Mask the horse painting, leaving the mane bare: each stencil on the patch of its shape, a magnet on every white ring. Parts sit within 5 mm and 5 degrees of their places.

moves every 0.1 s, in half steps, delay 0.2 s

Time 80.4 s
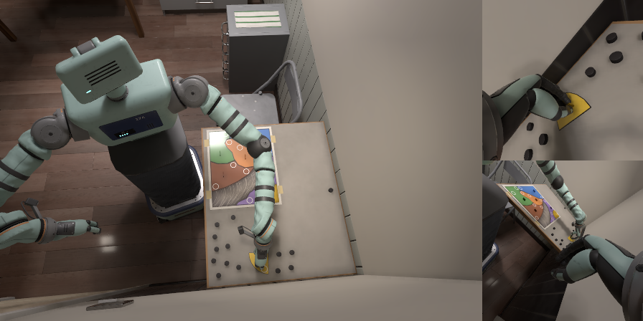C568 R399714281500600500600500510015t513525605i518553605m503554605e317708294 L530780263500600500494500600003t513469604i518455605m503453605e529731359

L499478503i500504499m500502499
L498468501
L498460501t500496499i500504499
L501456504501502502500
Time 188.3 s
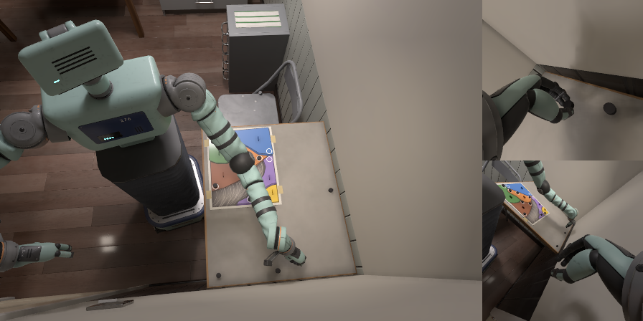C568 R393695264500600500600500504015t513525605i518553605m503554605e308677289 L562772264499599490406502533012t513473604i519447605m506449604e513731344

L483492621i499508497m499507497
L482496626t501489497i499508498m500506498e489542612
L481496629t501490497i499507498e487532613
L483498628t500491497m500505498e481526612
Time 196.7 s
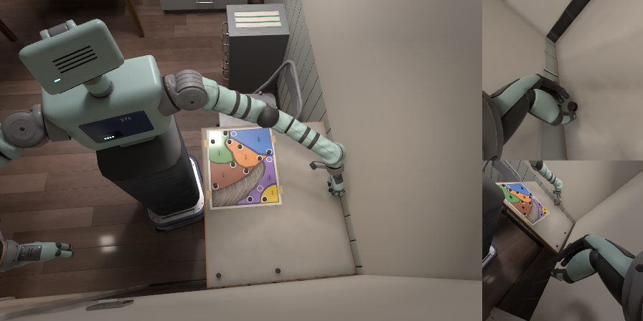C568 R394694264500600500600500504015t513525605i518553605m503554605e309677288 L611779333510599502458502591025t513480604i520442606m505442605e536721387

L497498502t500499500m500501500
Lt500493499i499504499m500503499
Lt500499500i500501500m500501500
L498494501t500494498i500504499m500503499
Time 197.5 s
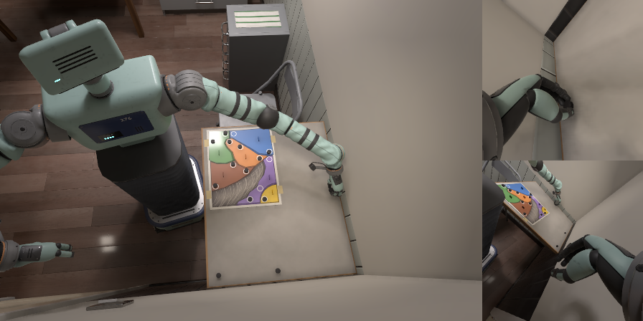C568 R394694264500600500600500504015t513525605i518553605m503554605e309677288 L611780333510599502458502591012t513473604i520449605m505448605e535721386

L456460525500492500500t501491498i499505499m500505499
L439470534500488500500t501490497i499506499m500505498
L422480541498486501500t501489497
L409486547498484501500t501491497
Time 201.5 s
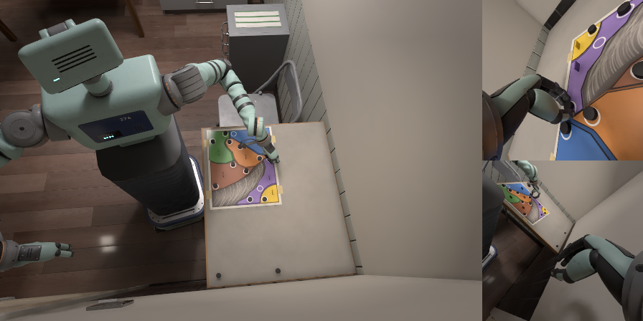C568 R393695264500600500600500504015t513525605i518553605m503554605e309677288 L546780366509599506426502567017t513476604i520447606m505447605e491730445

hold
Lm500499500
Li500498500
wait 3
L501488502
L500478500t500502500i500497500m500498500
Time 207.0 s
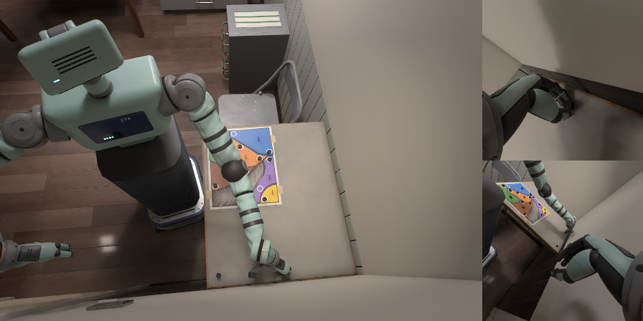C568 R393695264500600500600500504015t513525605i518553605m503554605e308677289 L550781252499599490406503533012t513473604i520448605m506448605e506729336

L497464514500506500500i499505499m499503499
L496456527500508500500t501493498e518518534
L493462546500514500500t501494498i499504499m500502499
L489472566500520500500i499504499
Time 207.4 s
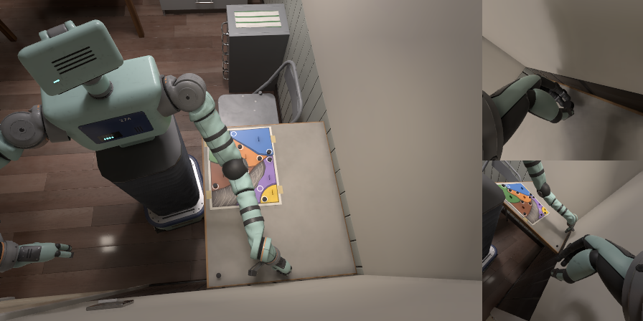C568 R393695264500600500600500504015t513525605i518553605m503554605e308677289 L550775254499599490407503536012t512473604i520448605m505449605e507731339

L486480582501526502500t501495499i499503499m500501500
L485486595501528502500i499504499
L483492606500530500500
L481494612500530500500e519522620
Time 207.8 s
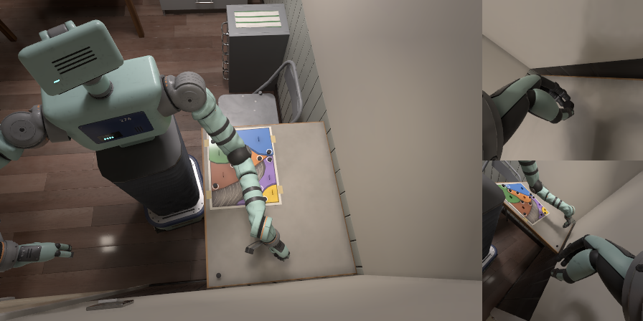C568 R393694264500600500600500504015t513525605i518553605m503554605e308677289 L547770269497599490414503551013t512473604i520448605m505449605e511740355

L480496610501530502500t501496499i500503499e519508620
L481498612501530502500t501498499i500502499m501501499
L481500612501530502500m501500500
L480500610501530502500t501499500
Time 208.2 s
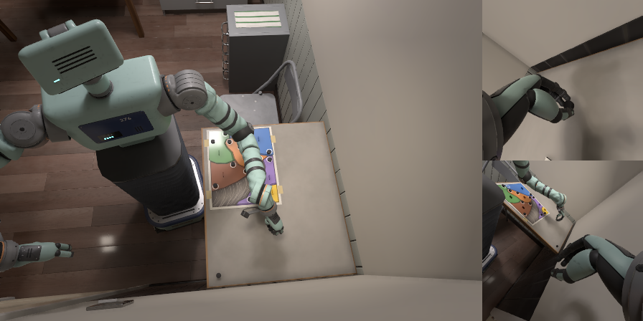C568 R393694264500600500600500504015t513525605i518553605m503554605e308677288 L543769293496599491428503569013t512474604i520448605m505449605e514745381

L481500612501530502500t501494499i499503499m500502499
L482504609501528502500t501490497i499505498m499504498
L484516593501524502500t502489497i499506498
L487526574501522502500
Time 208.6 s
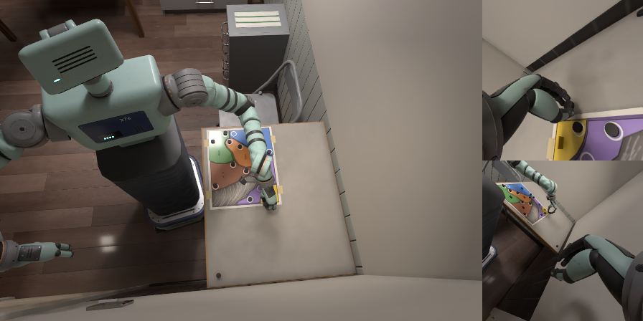C568 R393694264500600500600500504015t513525605i518553605m503554605e309677288 L538770317494600492445503583013t513474604i520448605m506449605e515741409

L492526552501516502500t501492498i499506499
L494522533501508502500t501493498i499505499
L498512518500504500500m500502499
Lt501494499
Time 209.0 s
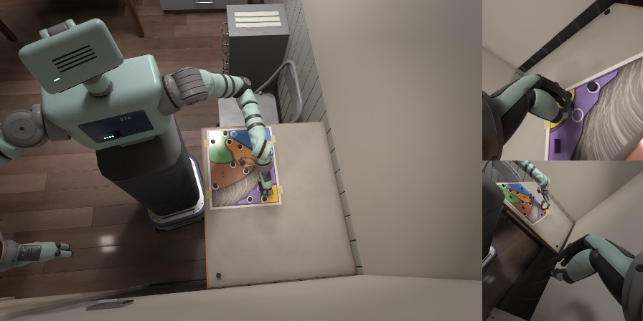C568 R393695264500600500600500504015t513525605i518553605m503554605e309677288 L536775332492599494457502590012t513473604i520448605m505449604e511734426

L498498504t501495499i499504499
Lt501496499m501501500
Lt501496499i499503499
Lt501497499
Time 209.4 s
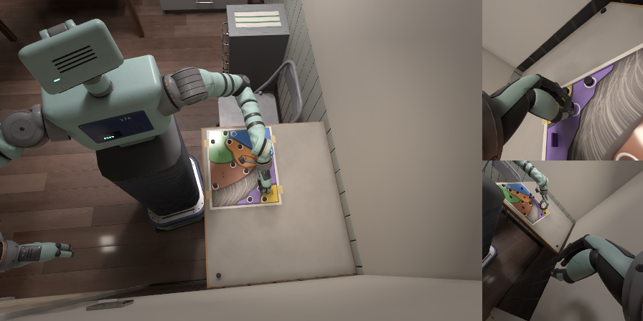C568 R393695264500600500600500504015t513525605i518553605m503554605e309677288 L535776333492599494458502591013t513474604i520448605m505449604e510734428

Li500502499
hold
Lm499500500
Lt500495499i499503500m500501500
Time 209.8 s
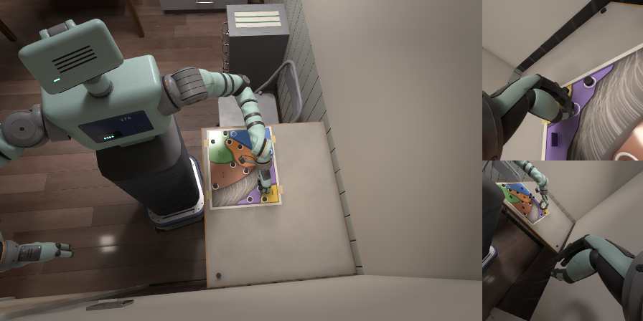C568 R393695264500600500600500504015t513525605i518553605m503554605e309677288 L535776333492599494458502591013t513474604i520448605m506449605e510734428

L498502501t500494498i499504499m500502499
L498510501i499505499
L498512501t501495499i499504499
L500506500
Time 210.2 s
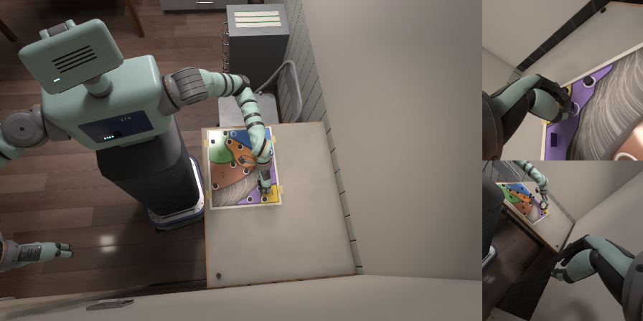C568 R393695264500600500600500504015t513525605i518553605m503554605e309677288 L535777333492599494458502591013t513474604i520448605m506449605e510734428

L498502501
L499502503m500501500e494506499
Lt500497500i500502500e494506499
L498498501t499500500i500501500m500501500
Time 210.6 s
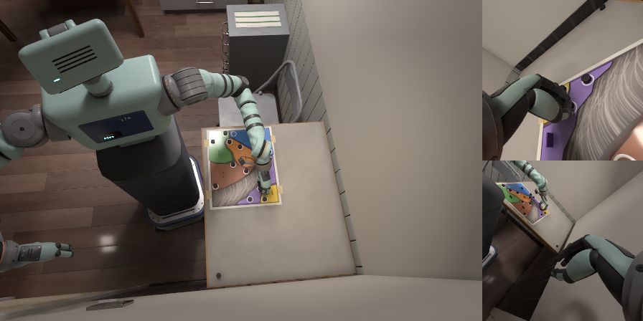C568 R393695264500600500600500504015t513525605i518553605m503554605e309677288 L535779333492599494458502591013t513474604i520448605m506449604e509735428

L498498501t500501500i500499500m500499500
Lt500502500i500498500m500498500
Lt500502500i500497500m500497500
Lt500503500i500497500m500497500
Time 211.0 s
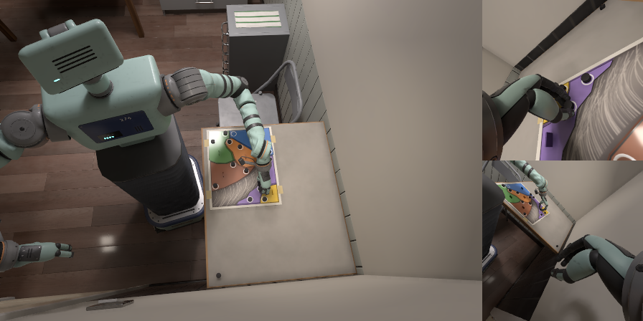C568 R393695264500600500600500504015t513525605i518553605m503554605e309677288 L535780333492599494458502591015t512475605i520447606m506448605e508736427

Lt500503500i500497500m500497500
Lt501503500
Lt501503500
hold
hold
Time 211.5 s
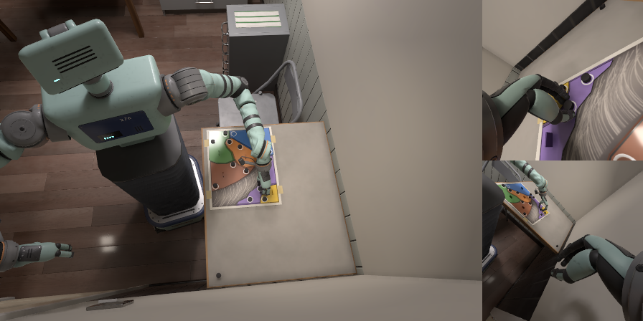C568 R393695264500600500600500504015t513525605i518553605m503554605e309677288 L535780333492599494458502591022t513478604i520443606m506444605e508736427

hold
L498496501t500501500
Lt500500499
Lt500499500
Lm500499500
hold
L499492503m500499500
L499484503
L497472495500504500500t500502500i500498499m500497500
L490462482500512500500
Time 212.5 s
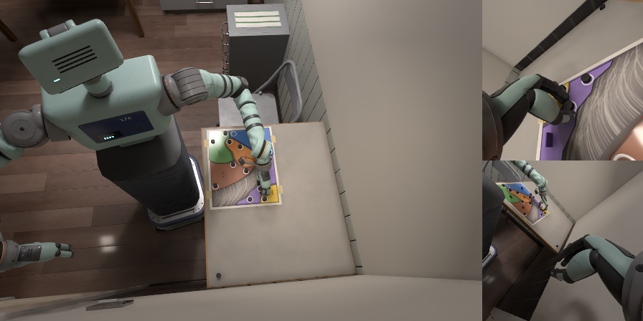C568 R393695264500600500600500504015t513525605i518553605m503554605e309677288 L535779333492600494458502591024t513479604i520443606m506443605e509736427

L481462465501524497500i500498500
L472470444501534494500
L461478425501542494500
L453484409501550494500e545504409
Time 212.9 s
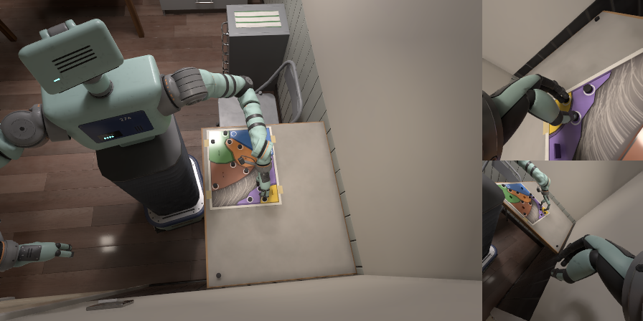C568 R393694264500600500600500504015t513525605i518553605m503554605e309677288 L533773329492600495467502595027t513481604i520441605m506440605e514732425

L448490398501554494500e538508392
L445492390498554494500e527508380
L441492388497554492500e516510373
L440494386496556493500e502508368
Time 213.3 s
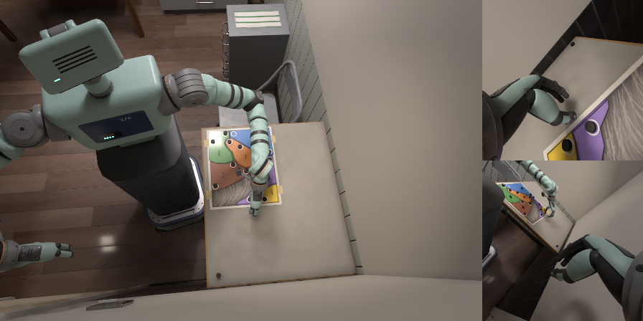C568 R393695264500600500600500504015t513525605i518553605m503554605e309677288 L524770309496600499503501600028t513481604i520440606m506440605e525733405

L440496386497556495500e488504365
L440496386497554495500e476498364
L441496388494554495500e463492363
L441496388494556495500
